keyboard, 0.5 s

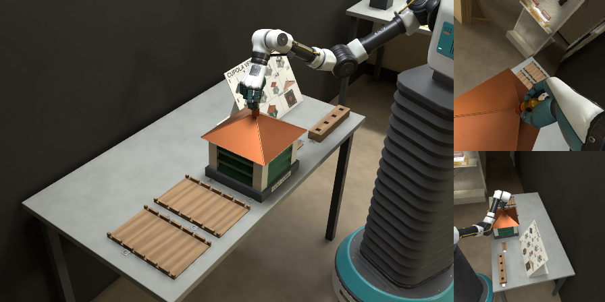R 110 922 1570, 0 100 0, -39 0 -92, 22, tips 15 29 124, 24 65 125, 6 66 126, -10 40 66, -21 40 59. Base. Camera 1222, 0 58 81, 100 -1 0

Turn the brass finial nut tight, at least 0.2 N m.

> f1 e26 x18 thumb 2 18 -7 index -1 -8 -3 middle -1 -11 -4 ring 0 0 -3 little 0 0 -3
